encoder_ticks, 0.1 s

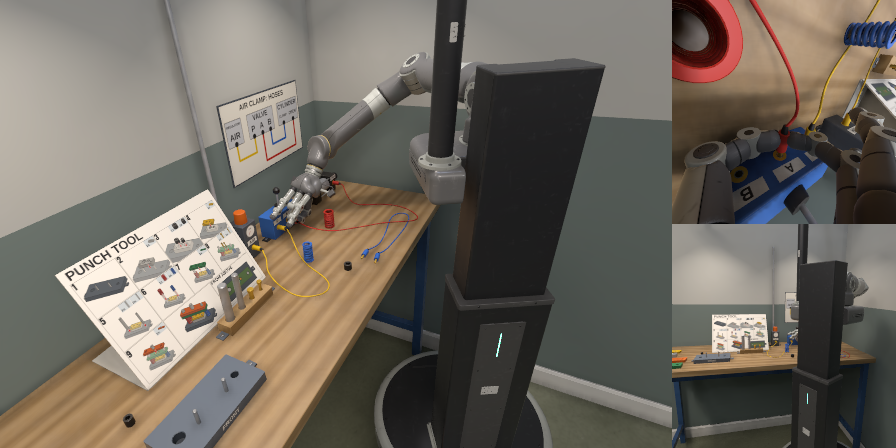R joints -9 87 54 86 -46 41 -109, 335 533 37, -46 42 -79, -75 29 59, 6, tips 0 -16 157, 30 94 176, 0 13 159, -30 105 172. Torso joints 959. Base. Camera -840 386 693, 87 0 -50, -3 -100 -6
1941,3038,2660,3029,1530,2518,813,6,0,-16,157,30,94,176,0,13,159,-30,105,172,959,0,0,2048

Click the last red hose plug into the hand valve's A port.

1931,3042,2663,3011,1531,2528,809,0,0,4,144,30,94,176,0,-18,136,-30,107,171,959,0,0,2048
